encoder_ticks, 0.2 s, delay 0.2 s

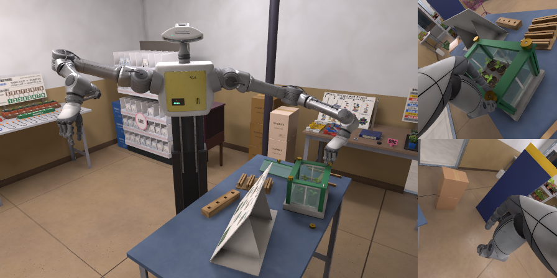R joints 51 109 -60 136 60 -54 72, 521 -452 441, 0 0 -100, 98 -21 0, 21, tips 14 24 134, 17 77 136, 7 47 80, -11 43 71. L joints -9 73 8 67 112 -81 -91, 360 726 182, 0 0 -100, -52 86 0, 8, tips 16 -34 134, 18 -67 135, 7 -49 68, -11 -47 60. Torso joints 898. Base. Camera 1613 0 851, -93 7 -37, 9 100 -2
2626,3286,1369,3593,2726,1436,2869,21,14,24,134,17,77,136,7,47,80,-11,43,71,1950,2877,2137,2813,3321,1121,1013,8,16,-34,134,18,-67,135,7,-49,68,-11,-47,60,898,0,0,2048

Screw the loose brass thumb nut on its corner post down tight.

2626,3287,1369,3594,2726,1438,2869,21,14,24,134,16,77,135,7,47,80,-11,43,71,1993,2874,2114,2778,3310,1059,940,0,20,-67,120,22,-35,120,7,-49,67,-11,-47,60,898,0,0,2048
